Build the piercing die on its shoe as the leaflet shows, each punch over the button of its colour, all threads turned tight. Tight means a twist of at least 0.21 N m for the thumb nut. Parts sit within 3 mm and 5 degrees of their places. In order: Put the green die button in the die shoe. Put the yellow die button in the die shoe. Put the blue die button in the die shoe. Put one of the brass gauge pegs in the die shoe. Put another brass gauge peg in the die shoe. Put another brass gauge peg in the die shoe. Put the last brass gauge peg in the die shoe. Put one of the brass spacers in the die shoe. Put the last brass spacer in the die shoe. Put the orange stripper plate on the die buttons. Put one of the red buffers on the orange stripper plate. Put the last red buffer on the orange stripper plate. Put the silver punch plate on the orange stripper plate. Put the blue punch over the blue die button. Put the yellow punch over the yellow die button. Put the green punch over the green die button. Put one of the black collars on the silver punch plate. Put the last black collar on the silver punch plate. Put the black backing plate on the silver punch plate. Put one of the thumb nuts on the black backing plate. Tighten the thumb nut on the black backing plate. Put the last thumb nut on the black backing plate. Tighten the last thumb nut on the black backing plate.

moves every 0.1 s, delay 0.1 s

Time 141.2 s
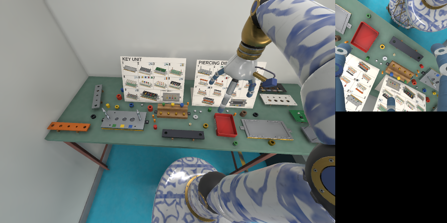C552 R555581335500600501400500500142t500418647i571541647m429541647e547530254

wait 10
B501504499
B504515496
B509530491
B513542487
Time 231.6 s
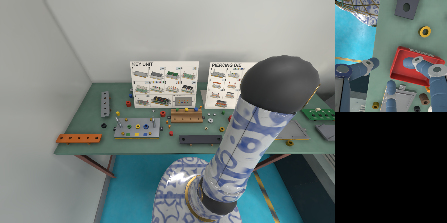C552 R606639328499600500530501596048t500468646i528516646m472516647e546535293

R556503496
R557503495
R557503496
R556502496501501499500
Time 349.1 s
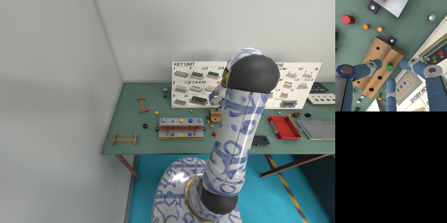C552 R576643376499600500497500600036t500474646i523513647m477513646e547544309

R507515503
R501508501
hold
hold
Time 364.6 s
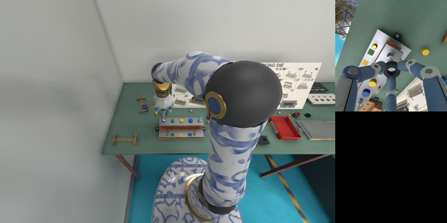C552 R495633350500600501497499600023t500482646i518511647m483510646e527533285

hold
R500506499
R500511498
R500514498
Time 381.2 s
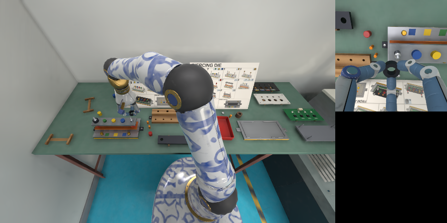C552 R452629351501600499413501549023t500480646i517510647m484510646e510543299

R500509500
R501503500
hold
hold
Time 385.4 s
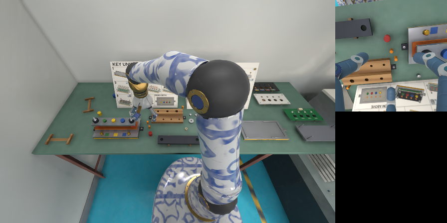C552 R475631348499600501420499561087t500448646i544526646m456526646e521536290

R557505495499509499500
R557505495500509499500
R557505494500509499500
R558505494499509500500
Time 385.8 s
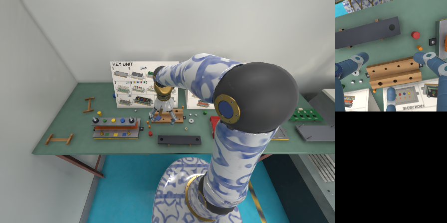C552 R499633346500600501429499570087t500448647i545526646m455526646e530532282

R557505495499509500500
R557505495500509499500
R557505495500509499500
R558505495500510499500
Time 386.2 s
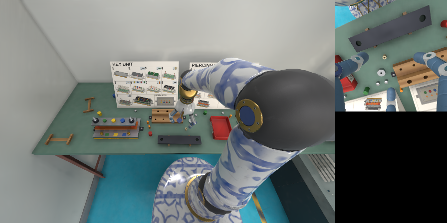C552 R523635344499600500439499579087t500448647i545526646m455526646e535530276

R558506495499510499500
R557506495500509499500
R557505496500509499500
R557505496500509499500
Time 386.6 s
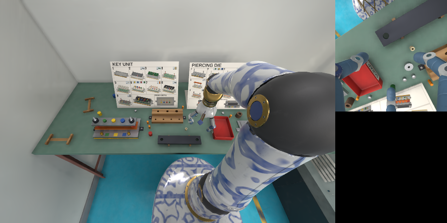C552 R547638341499600500450499587087t500448647i545526646m455526646e539530274

R558505496500509499500
R557506495500509499500
R557505495500509499500
R558505496499509499500
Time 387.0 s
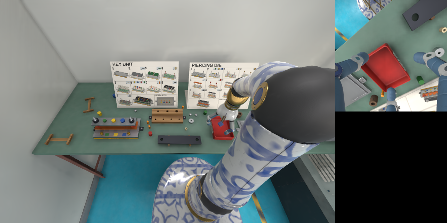C552 R571640339499600500462499593087t500448647i545526646m455526646e542531278

R558505496500509499500
R557506496500509499500
R557506496500509499500
R558506496500509499500
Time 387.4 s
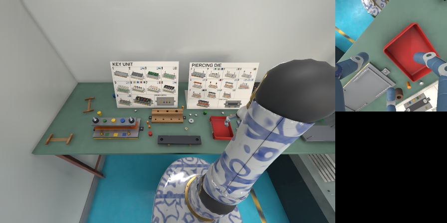C552 R595642337499600500474500597087t500448647i545526646m455526646e549533287

R558505496500509499500
R557505495500509499500
R557506495500510499500
R556506496500509499500
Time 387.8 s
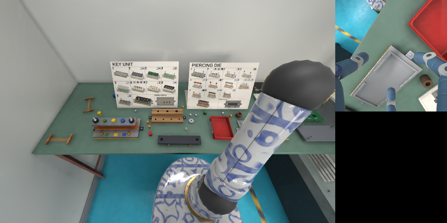C552 R619645335499600500487500599087t500448647i545526646m455526646e560539296

R550505496500508499500
R541504497500507499500
R530503498501505499500
R521502499501503499500e510510507
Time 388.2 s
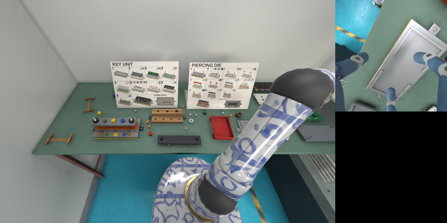C552 R639647333499600499499501600087t500448647i545526646m455526646e572547302

R510501499e504505505
hold
hold
hold
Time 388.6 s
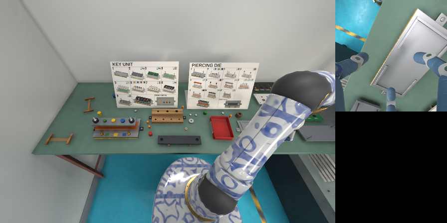C552 R643647333500600500500500600087t500448647i545526646m455526646e575550304

hold
R500500500 B500503500
B500509500
B500516500
B500522500
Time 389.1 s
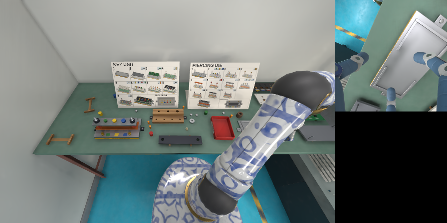C552 R643648333500600500500500600087t500448647i545526646m455526646e576550304

B500527500
B500534500
B500539500
B500545500
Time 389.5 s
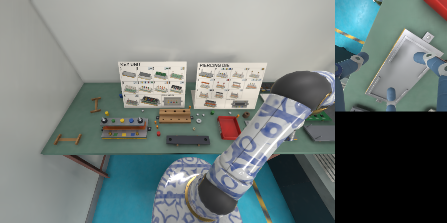C552 R643648333500600500500500600087t500448647i545526646m455526646e577550304

B500548500
B500552500
B500556500
B500559500
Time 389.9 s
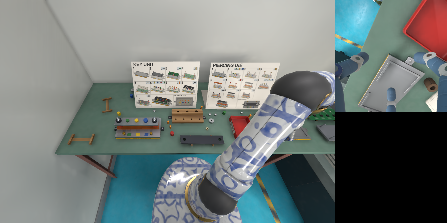C552 R643648333500600500500500600087t500448647i545526646m455526646e578550304

B500561500
B500562500
B500563500
B500563500
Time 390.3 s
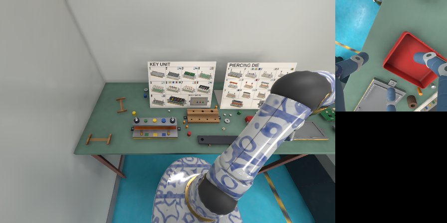C552 R643647333500600500500500600087t500448647i545526646m455526646e578550304

B500562500
B500561500
B500558500
R501500500 B500556500
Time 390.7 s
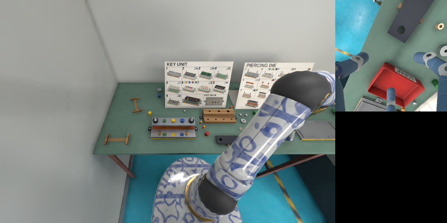C552 R643647333500600500500500600087t500448647i545526646m455526646e578550304

B500553500
B500549500
B500544500
B500539500
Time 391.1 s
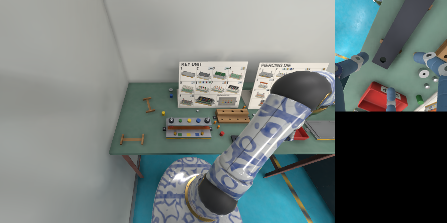C552 R643647333500600500500500600087t500448647i545526646m455526646e578550304

B500534500
B500529500
B500523500
B500516500
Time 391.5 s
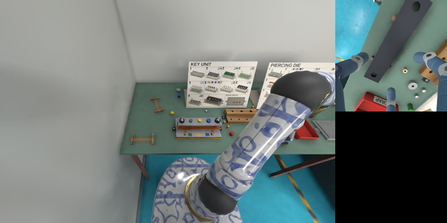C552 R643647333500600500500500600087t500448647i545526646m455526646e576550304

B500509500
hold
hold
hold
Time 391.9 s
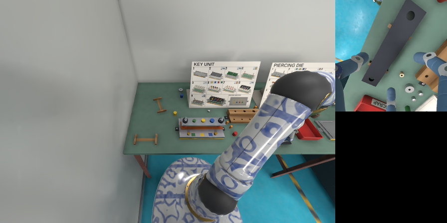C552 R643647333500600500500500600087t500448647i545526646m455526646e575550304

hold
hold
R500504500
R499508500
R498514500
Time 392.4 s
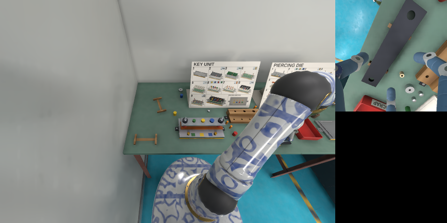C552 R643649333500600500500500600087t500448647i545526646m455526646e575550304

R498516500
R499515500
R500510500
R499505500
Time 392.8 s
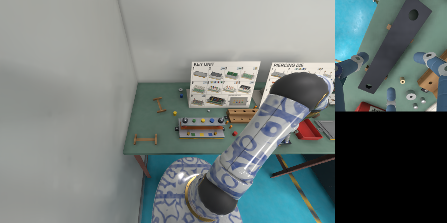C552 R642655333500600500500500600087t500448647i545526646m455526646e576552305

hold
hold
hold
R501506500
R502512501500501500500
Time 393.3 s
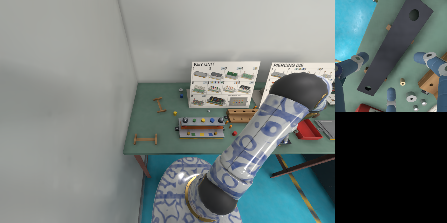C552 R642655333500600500500500600087t500448647i545526646m455526646e577552306

R502517501
R501517501
R501515500
R500513500
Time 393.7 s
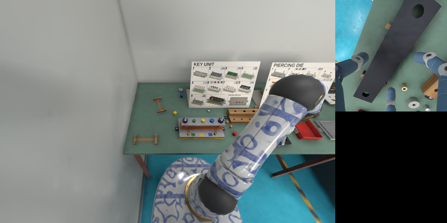C552 R643661333500600500501500600087t500448647i545526646m455526646e579555307

R500510500
R500506500
hold
hold
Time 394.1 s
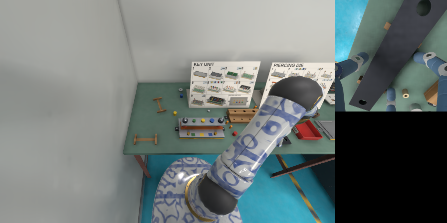C552 R643666333500600500501500600087t500448647i545526646m455526646e581557308

Rt500503500i497499500m503498500
Rt500508500i493496500m507496500
Rt500512500i489494500m511494500
Rt500512500i490494500m510494500
Rt500499500i490494500m510494500
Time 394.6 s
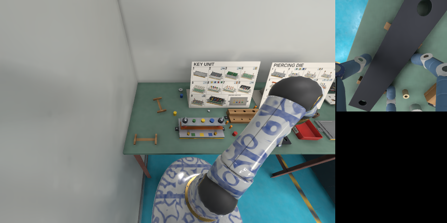C552 R643666333500600500501500600073t500455647i539523646m461522646e581557308

Ri490494500m510494500
Rt500506499i497498499m503498499
Rt500519496i490493496m510493496
Rt500528492i481487491m519487491
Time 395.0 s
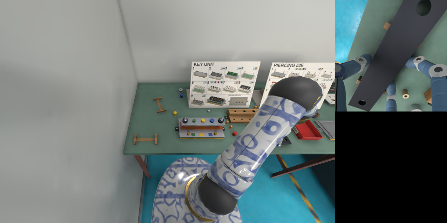C552 R643666333500600500501500600060t500455647i529518647m471518647e581557308

Rt500528491i478483489m522483489
Rt500528491i483483491m517483491
Rt500526492i490483493m510483493
Ri492482494m508482494
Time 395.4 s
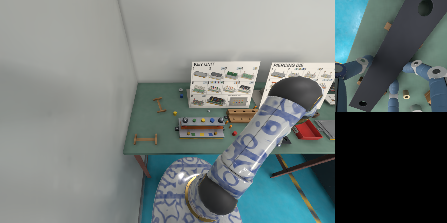C552 R643666333500600500501500600048t500458646i520518644m480517644e581557308

Rm508481493
Ri493481494m507481494
hold
R500495500i494481494m506481494
R500489500
R500477500i495481494m505481494
R497464500
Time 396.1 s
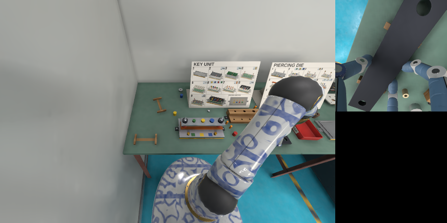C552 R643665333500600500501500600048t500457647i521516644m479516644e580557308

R486454502i496481494m504481494
R473453505i497481495
R461459508i498480495m503481495
R455466509499500500500
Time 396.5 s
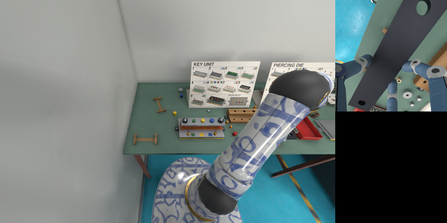C552 R637649334500600501501499600048t500456647i521516644m479515644e572548303

R452471510i484488491m516488491
R450473510
R449477510
R449480510i490485493m510485493
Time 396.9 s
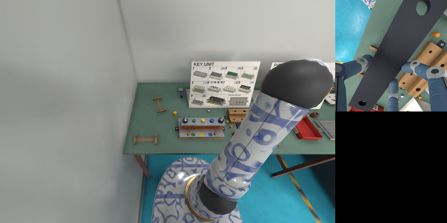C552 R618637338501600501501499600045t500457647i517517643m483517643e558539296

R447483511
R446486511i492484494m508483494
R446490511
R446492511
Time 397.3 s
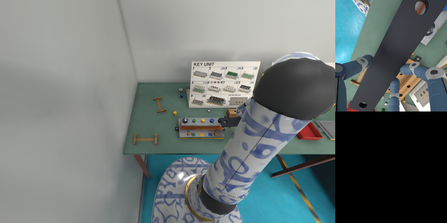C552 R596631343501600501501499600044t500457647i516517643m484517642e548534287

R446495511i493483493m507482493
R446497511
R446497511
R447497510500499500500i494483494m507482493
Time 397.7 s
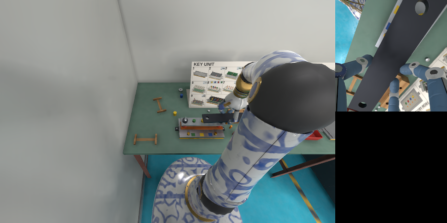C552 R574630348500600500501500600044t500457647i516516643m484517643e542531281

R453497509
R461499508
R474503506i495483494m506482494
R485505503
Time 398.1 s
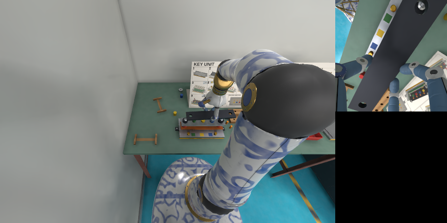C552 R554630352501600501501499600044t500457647i516516643m484517643e539531280

R494503501
R498500500
Ri496483495m505481494
hold
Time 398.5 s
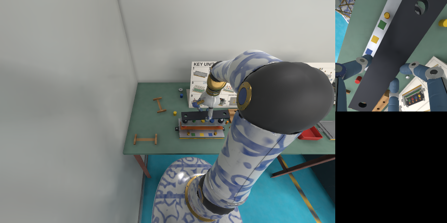C552 R550632353500600501500499600044t500457647i516516643m484516643e538531281

R501497500499500501500
R503501502498501504500
R505505504498502506500i497483495m504481494
R505508503499501505500
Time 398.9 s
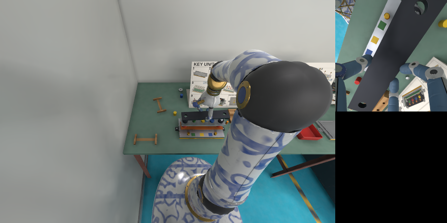C552 R550633353498600500501500600044t500456647i516516643m484516643e539532283

R502508501
R500509499
R500510500i498483495m503481494
R500509500
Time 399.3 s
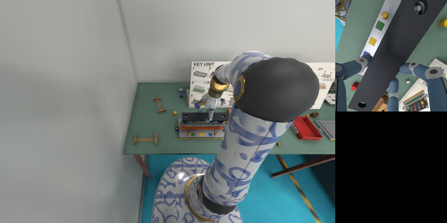C552 R551638354494600499502501600044t500456647i516515643m483516643e539533286

R500507500
R500505500
R500504499i499483495m502481494
R500503499
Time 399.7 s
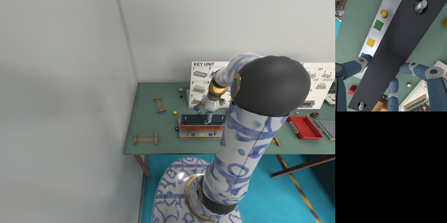C552 R551642354494600499502501600044t500456647i517515643m483516643e539534289

R501502499
Ri500483496m501481495
hold
hold
R500501500t500515497i498494498m501491498
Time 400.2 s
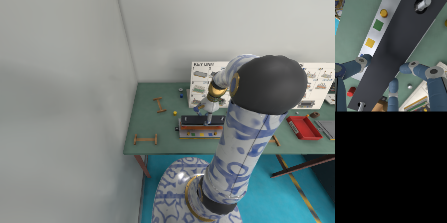C552 R551644354494600499502501600044t500455647i517515643m483515642e539534290

Rt500501500i499500500m501500500
Rt500499500i501500500m499500500
Rt500499500i502500500m498500500
Rt500499500i503500500m497500500
Rt500498500i503501501m496501501
Rt500492500i517506503m483506503
Rt500492500i525510503m475510503
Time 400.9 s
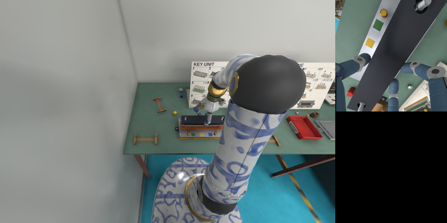C552 R551644354494600499502501600050t500452647i519517643m481517643e539534290

Rt500496499i519507502m481507502
Rt500502500i509503501m491503501
R500495500t500504500
R500488500t500504500
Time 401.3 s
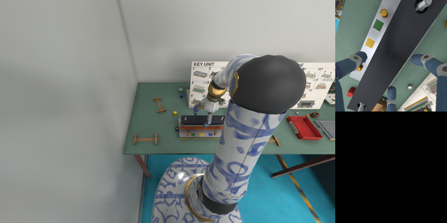C552 R551644354494600499502501600083t500446646i540524646m459525646e539534290

R504479500500498500500t500505500i495496500m504496500
R510471501501495500500t500509500i490494500m509493500
R523473502501490500500t500512500i490494500m510493500
R538483503501485500500t500512500i496497500m509495500
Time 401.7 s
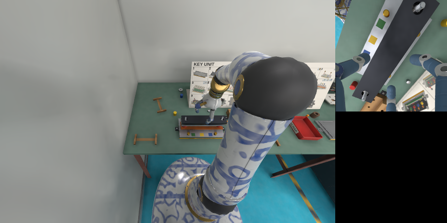C552 R553636354494600499498501600073t500453647i537521647m463522646e540533286

R549494505500482499500t500507500i496497500m504498500
R553499505501481499500t500505500i497498500m503499500e509506518
R554501504501481499500t500503499i496498499m503498499
R553501505501481499500t500509498i489494497m511493497
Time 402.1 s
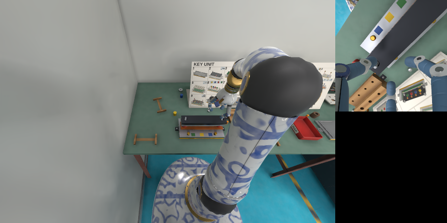C552 R571632356495600499475500597054t500464647i530517647m470517646e543534290

R553503505501481499500t500502500i497499500m502499500
R553505505501481499500t500506499i493496498m507496498
R552507504501481499500t500497501i505503502m495503502
R553509504501481499500
